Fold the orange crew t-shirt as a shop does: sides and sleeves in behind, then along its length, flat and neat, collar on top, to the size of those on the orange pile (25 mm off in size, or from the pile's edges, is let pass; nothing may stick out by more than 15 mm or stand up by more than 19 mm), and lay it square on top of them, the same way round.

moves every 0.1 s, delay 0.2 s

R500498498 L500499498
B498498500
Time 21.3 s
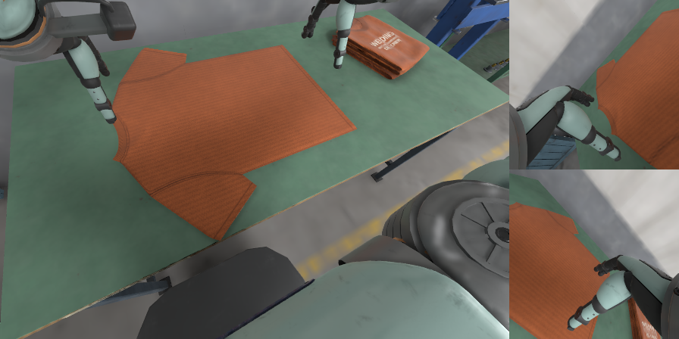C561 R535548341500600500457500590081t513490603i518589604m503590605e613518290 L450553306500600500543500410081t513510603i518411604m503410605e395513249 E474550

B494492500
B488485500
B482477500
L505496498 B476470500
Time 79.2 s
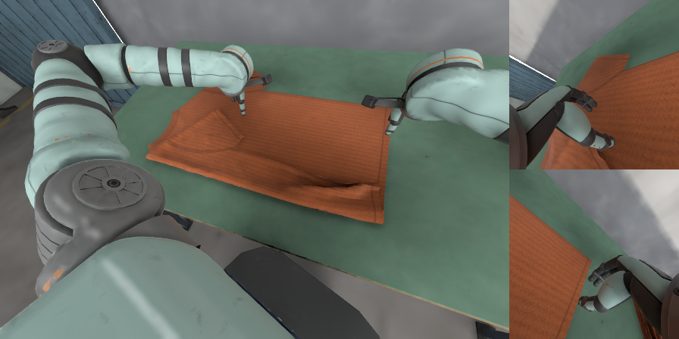C560 R568597329501600500555500584030t513518605i518560605m504561605e597547248 L473604371499600499533500406057t513495605i518426606m503426605e411540327 E538550

R506500511500504500500 L499489524500507500500t500491500i500506500m500505500
R506500511500504500500 L498489523501506500500t499504500i500500499m500502500
R505501509501504500500 L498490520501506500500t500501500i500502500m500502500
R505500508501504500500 L499491517501507500500m500502500
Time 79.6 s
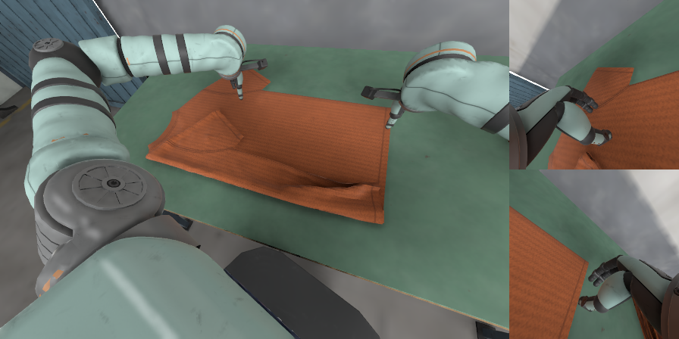C560 R571598335500600500560500580030t513518605i518560605m504561605e593548251 L473599382499600499524500403044t513487605i518431606m503430605e411540327 E538550

R504500506500503500500 L500492514500507500500t500499500i500503500m500503500
R503499504500504500500 L499494510500506500500t500496500m500501500
R502499502501504500500 L499496506501506500500t501486498i500509499m500504499
R501499500 L499497502t500497500i500502500m500501500
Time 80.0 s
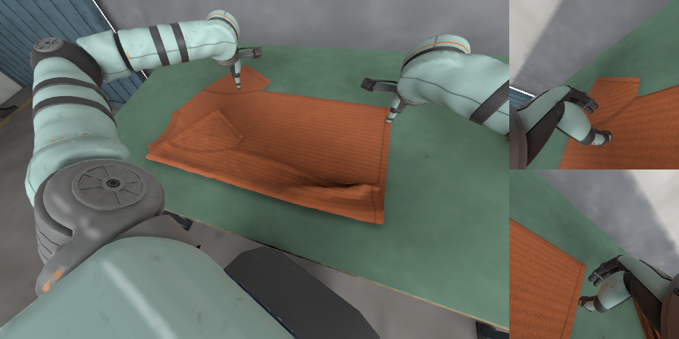C560 R573598339500600500564500576030t513518605i518560605m504561605e590548253 L472596390499600500514500401043t513488605i518433605m503433605e412540327 E538550

L500497499t500502500i500499500m500501500
hold
hold
Lt500502500 B501500500
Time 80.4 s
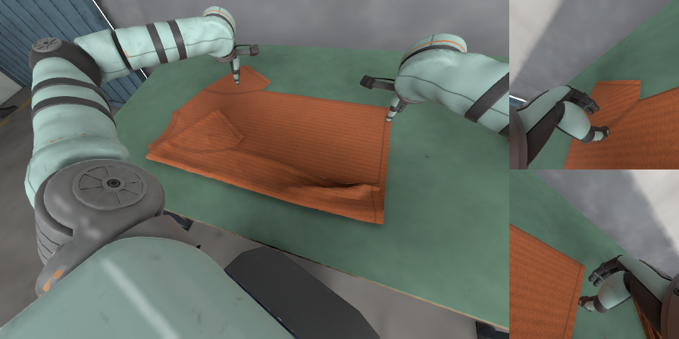C560 R573599339500600501567499575030t513518605i518560605m504561605e590548253 L472596391499600500510500400036t513484604i518436605m503434605e411540327 E538550

R500498499 B508502500
B519504500
B526506500
R502503503499500500500 B522505500
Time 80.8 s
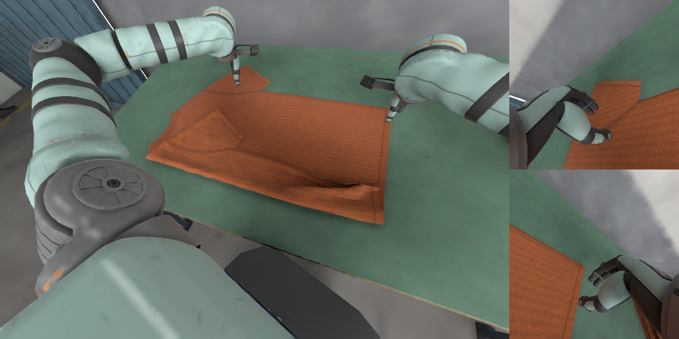C559 R573598340500600501567499575030t513518605i518560605m504561605e591549257 L472595392499600501510501400040t513486604i518435605m503434605e413540331 E538550

B511502500
hold
hold
hold
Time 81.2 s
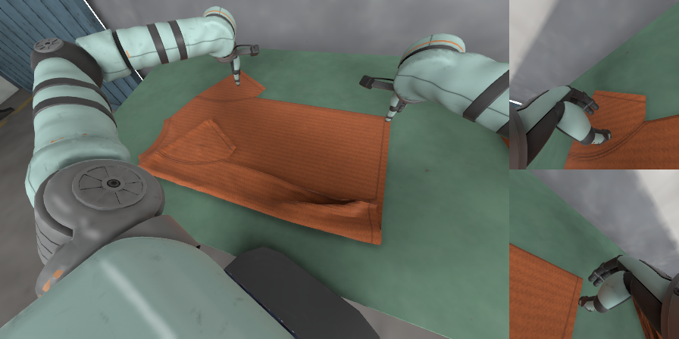C560 R572600338500600499566500575030t513518605i518560605m504561605e589548250 L471597390499600500510500401040t513487604i518435605m503434605e409539324 E538550

hold
hold
hold
R500497497
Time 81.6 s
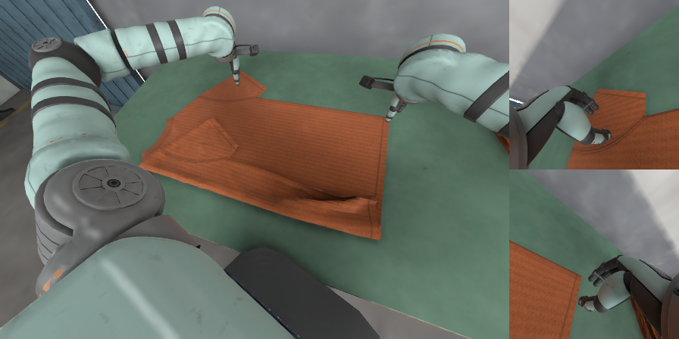C559 R573599340501600500567499575030t513518605i518560605m504561605e590549254 L472596392499600500510501400040t513487604i518435605m503434605e412540328 E538550

hold
hold
R500499500500501500500 L500499502500502500500t500497500i500503500m500503500
R501501502500503500500 L500501507500504500500t500495500i500505500m500505500
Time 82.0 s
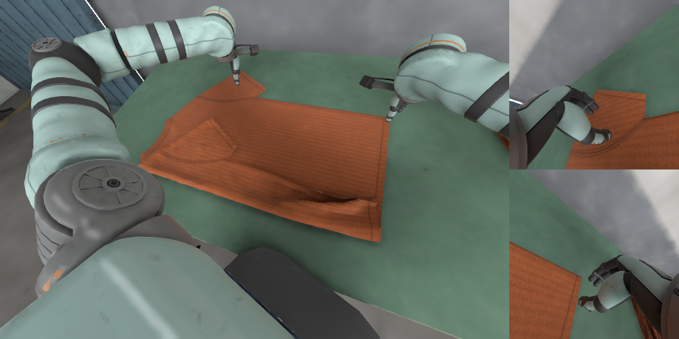C560 R573598339501600500567499575030t513518605i518560605m504561605e590548254 L472596391499600501510501401040t513487604i518435605m503434605e411540327 E538550

R501501502500503500500 L498501511500505500500
R501501503500503500500 L497501514500505500500t500495499m500501500
R502502504500503500500 L497502518500504500500t501484496i500509498m500504499
R502503505501503500500 L497504522500504500500t500497500i500502500m500501500
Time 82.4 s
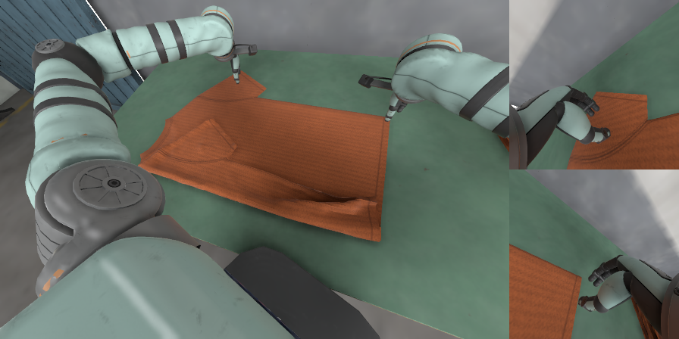C560 R573599340501600500569500572030t513518605i518560605m504561605e588549255 L471597395499600500504500400031t513483604i518439605m503438605e412541328 E538550

R502504506501503500500 L497505524501505500500t501491498i500507499m500504499
R503504506500503500500 L497505523501505499500t499508502i500495501m500499501
R502504505500503500500 L498505522501504499500i500496501
R502503504500503500500 L498505521501504500500
